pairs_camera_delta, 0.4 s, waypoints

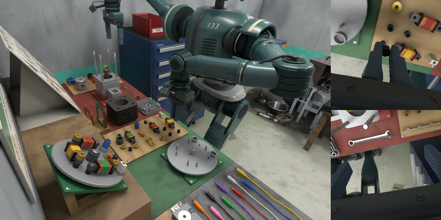R -241 -339 987, -6 84 54, -62 -45 64, 110. L 37 22 766, -7 84 55, -66 -45 61, 12. Base. Camera 525, 5 -84 -54

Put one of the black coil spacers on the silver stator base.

R: position x=+0 y=+0 z=+0 rotation rx=+0.1 ry=+0.0 rz=+0.0 | L: position x=+99 y=+75 z=-98 rotation rx=+0.3 ry=-8.9 rz=-6.0 grip=-11 | base forward=+0 left=+0 turn_left=+0.0
